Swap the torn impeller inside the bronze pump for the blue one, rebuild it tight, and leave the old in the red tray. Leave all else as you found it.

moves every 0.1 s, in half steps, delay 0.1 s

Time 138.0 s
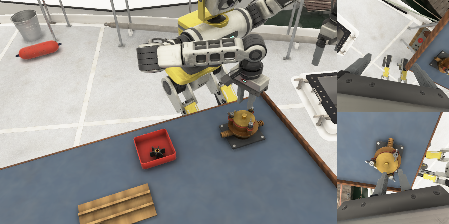C546 R551673416500600500429500570029e478625424 L623655449500600500417500445110e632614519

R530502509500432500500e529506493
R521500508500450500500
R509500503500476500500
hold
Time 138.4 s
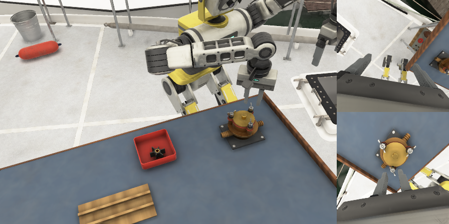C546 R556673418500600500406500533029e485626423 L623655449500600500417500445110e632614519

hold
R500500500
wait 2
R500506500500512500500
R500516500500524500500
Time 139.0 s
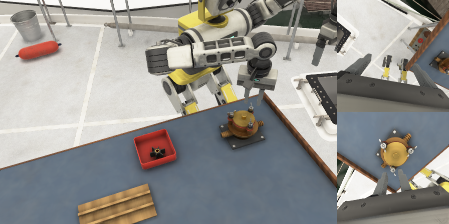C546 R556673418500600500406500534029e485626422 L623655449500600500417500445110e632614519

R500532500500518500500
R500542500
R498530501
R498512501500500500472
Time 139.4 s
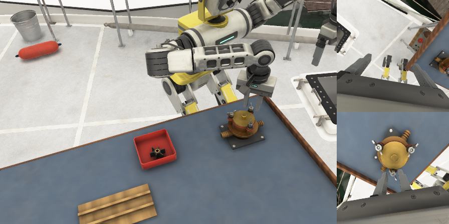C546 R556680418500600500410500543029e485628421 L623655449500600500417500445110e632614519

hold
R500500500
hold
R500500500500506500500
R500500500500538500500
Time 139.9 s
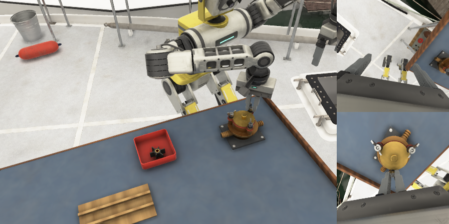C546 R556680418500600500410500543012e484629421 L623655449500600500417500445110e632614519

R500500500500572500500e499482511
R500500500500588500500
R500500500500590500500
R500500500500592500500
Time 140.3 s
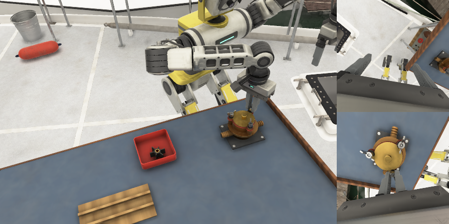C546 R556680418500600500436500577012e484626423 L623655449500600500417500445110e632614519

R500500500500590500500e501478515
R500500500500570500500
R500500500500548500500
R500500500500538500500
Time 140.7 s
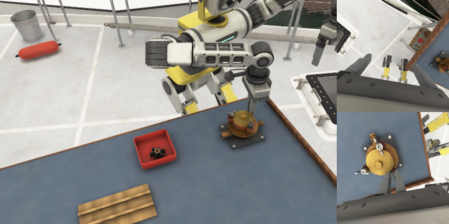C546 R556680418500600500490500600012e485623425 L623655449500600500417500445110e632614519

R500500500500536500500
R500500500500524500500
hold
hold
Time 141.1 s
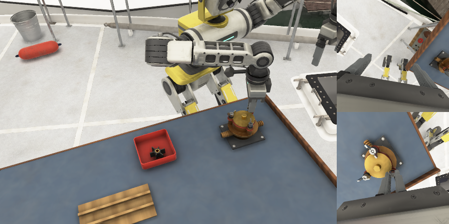C546 R556680418500600500512500599012e485622426 L623655449500600500417500445110e632614519

hold
hold
R500500500500504500516
hold
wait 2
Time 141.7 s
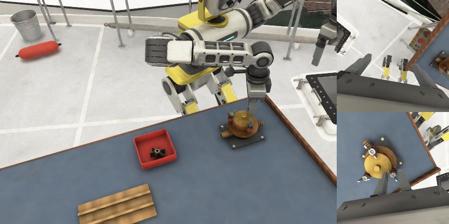C546 R556680418500600500513500599028e485622426 L623655449500600500417500445110e632614519

R500496500
R500488500
R500478500
R500466500
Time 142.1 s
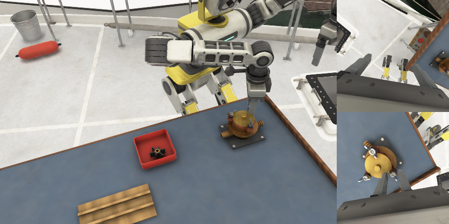C546 R556679418500600500514500599028e485621426 L623655449500600500417500445110e632614519

R498468494500488500500
R497480484500464500500
R495492472500442500500e499512490
R493498465500428500500e498516488
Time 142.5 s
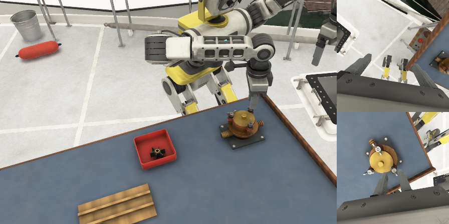C546 R556673417500600500502500600028e484621426 L623655449500600500417500445110e632614519

R491498465500420500500
R492500463500414500500
R492500463500414500500
R492502463498416501500
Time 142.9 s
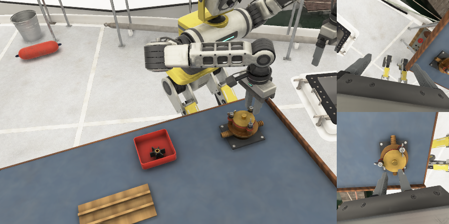C546 R554673409500600500447500585028e484625423 L623655449500600500417500445110e632614519

R493500465498422501500e499514492
R492500469500432500500e501508496
R495500478500452500500
R497502490500476500500
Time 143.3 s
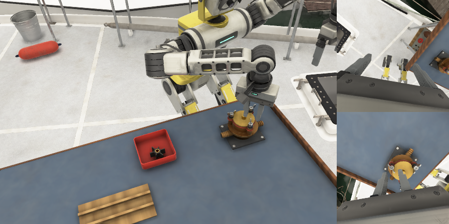C546 R553673402500600500410500543028e484629421 L623655449500600500417500445110e632614519

R499500498
hold
hold
hold
R500506500500518500500
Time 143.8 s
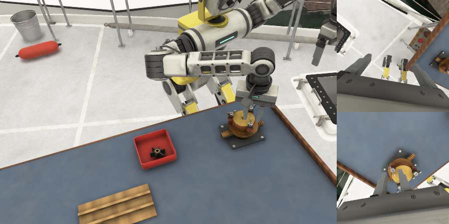C546 R552673400500600500406500534028e484630421 L623655449500600500417500445110e632614519

R500516500500532500500
R500532500500524500500
R500542500
R500530500
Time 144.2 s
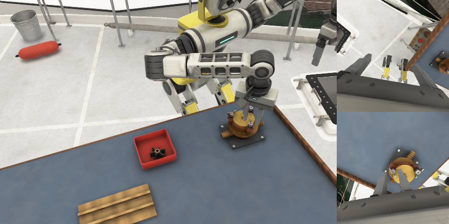C546 R552677400500600500412500547028e483631420 L623655449500600500417500445110e632614519

R500512500500500500472
R500500500
hold
hold
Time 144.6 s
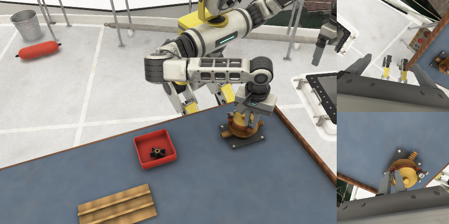C546 R552681400500600500412500548012e483632420 L623655449500600500417500445110e632614519

R500498500500506500500
R500498500500536500500
R500498500500568500500
R500498500500584500500e501482508
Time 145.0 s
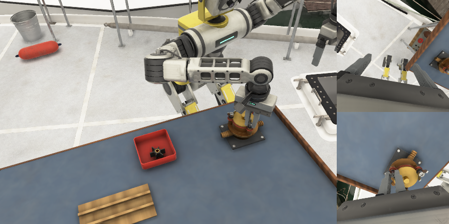C546 R552681400500600500418500557012e483632420 L623655449500600500417500445110e632614519

R500498500500588500500
R500498500500588500500
R500498500500586500500
R500498500500568500500
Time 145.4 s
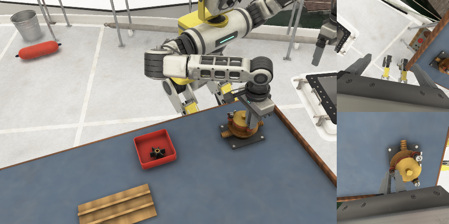C546 R552681400500600500459500591012e483629421 L623655449500600500417500445110e632614519

R500500500500548500500e502488508
R500500500500540500500
R500500500500536500500
R500500500500524500500
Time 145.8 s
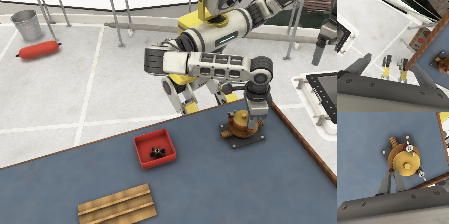C546 R552681400500600500505500600012e483627422 L623655449500600500417500445110e632614519

hold
hold
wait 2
R500500500500504500516
hold
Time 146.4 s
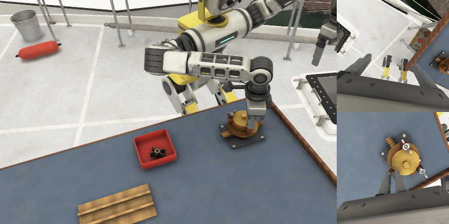C546 R552681400500600500513500599012e484627423 L623655449500600500417500445110e632614519

hold
hold
R500494500
R500488500
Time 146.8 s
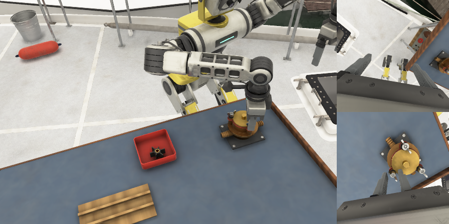C546 R552681400500600500515500599028e483626423 L623655449500600500417500445110e632614519

R500476500
R500464500
R502446506
R503428516
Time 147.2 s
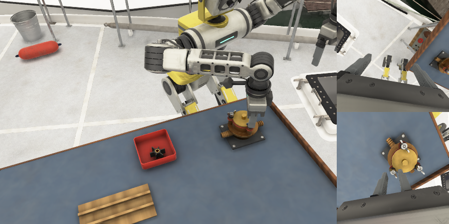C546 R552676400500600500515500599028e484625423 L623655449500600500417500445110e632614519

R507428546500500500540
R513444591500500500540e499460530
R517468623500500500540e498460534
R519488637501500502523e502464533
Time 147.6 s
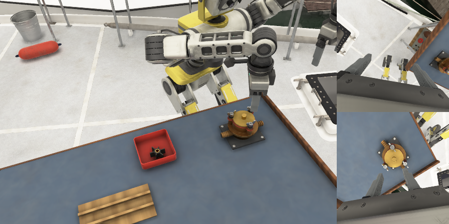C546 R554662411501600500515500599067e485619428 L623655449500600500417500445110e632614519

R521500636e512468530
R520500632e516466530
R515500611
R511502579
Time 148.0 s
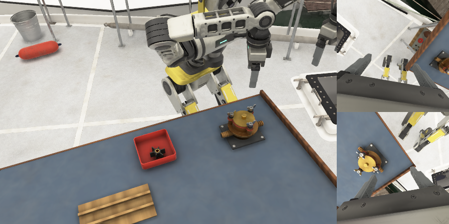C546 R558660439500600499515501599090e487611435 L623655449500600500417500445110e632614519

R508502544
R504500518
hold
hold
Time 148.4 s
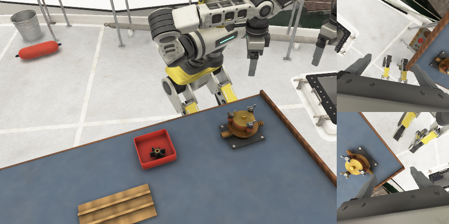C546 R560660450500600500515500599090e489608438 L623655449500600500417500445110e632614519

hold
hold
hold
hold
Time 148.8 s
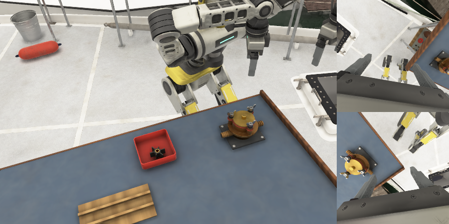C546 R560660450500600500515500599090e489608438 L623655449500600500417500445110e632614519

hold
hold
hold
hold
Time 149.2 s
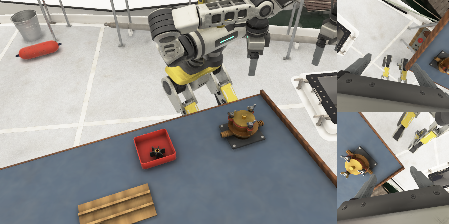C546 R560660450500600500515500599090e489608438 L623655449500600500417500445110e632614519

done
